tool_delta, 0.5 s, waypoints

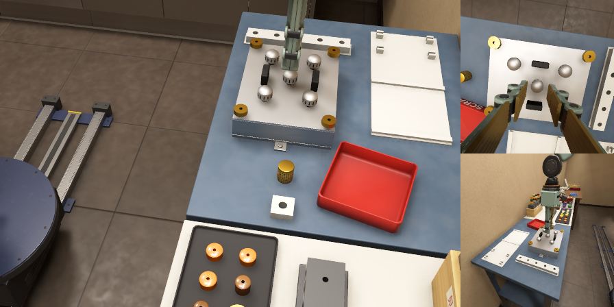R 130 649 861, -1 100 0, 17 0 99, 42. Camera 782, 1 74 67, 100 -1 0

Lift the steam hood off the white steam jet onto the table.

R499500545500499500500
